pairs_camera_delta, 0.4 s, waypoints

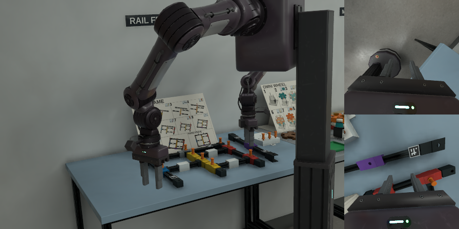R 366 131 1826, 6 98 21, 16 20 -97, 50. L -61 210 1181, 6 98 21, -78 -9 62, 44. Base. Camera 602, -6 -98 -21

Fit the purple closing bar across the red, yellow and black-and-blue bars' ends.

R: position x=+7 y=-10 z=+55 rotation rx=+2.4 ry=+34.5 rz=+7.3 | L: position x=+0 y=+0 z=+0 rotation rx=+0.0 ry=+0.0 rz=+0.1 | base forward=+0 left=+0 turn_left=+0.0
